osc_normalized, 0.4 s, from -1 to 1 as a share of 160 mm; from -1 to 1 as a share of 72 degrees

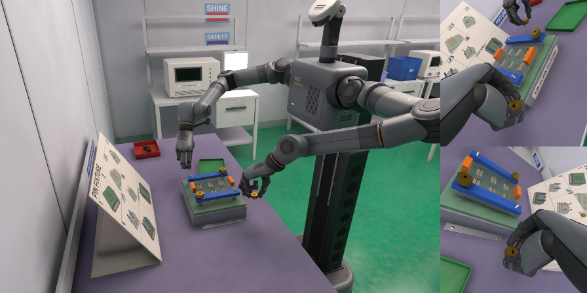R 601 -90 938, 0 -1 -100, 45 89 -1, 18, tips 17 29 123, 25 63 125, 6 64 124, -13 41 58. L 456 222 958, 0 0 -100, -80 61 1, 18, tips 17 -29 123, 25 -62 125, 6 -64 124, -13 -42 57. Camera 862 952 1521, -32 -84 -43, -93 36 0

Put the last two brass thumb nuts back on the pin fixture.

[0.049, 0.371, 0.244, 0.000, 0.002, 0.212, 0.93, -0.002, 0.008, -0.001, 0.000, 0.000, -0.002, 0.000, 0.000, 0.000, -0.001, 0.005, -0.010, 0.143, -0.201, 0.133, 0.003, 0.001, 0.303, 0.94, 0.000, 0.000, 0.000, 0.000, 0.000, 0.000, 0.000, 0.000, 0.000, 0.000, 0.000, 0.000]
